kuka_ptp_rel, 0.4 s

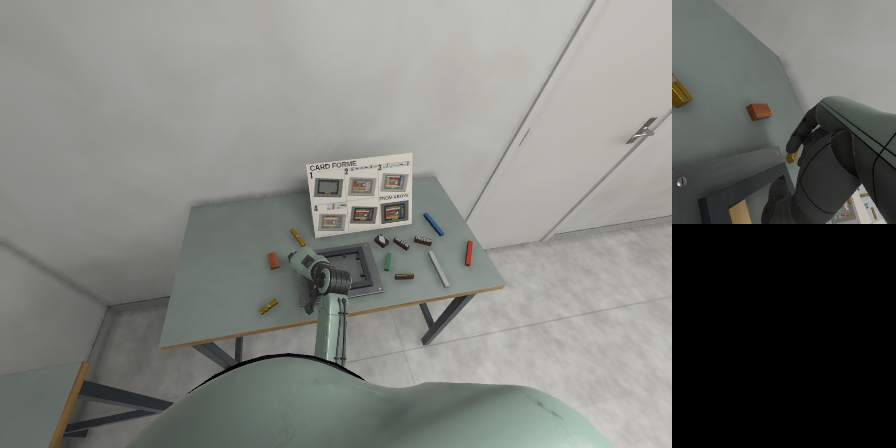R joints 35 -3 110 31 -63 -62, 545 -200 73, 30 -24 -93, 92 32 22, 25, tips 22 26 129, 22 86 130, 8 52 89, -14 48 80. Torso joints 780. Base. Head -31 50. Camera 96 -40 876, 55 -34 -77, -52 -85 0

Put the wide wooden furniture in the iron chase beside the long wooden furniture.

PTP_REL {A1 -0.85, A2 5.28, A3 -5.92, A4 8.02, A5 -6.44, A6 -15.32}
GRIP(24.5)
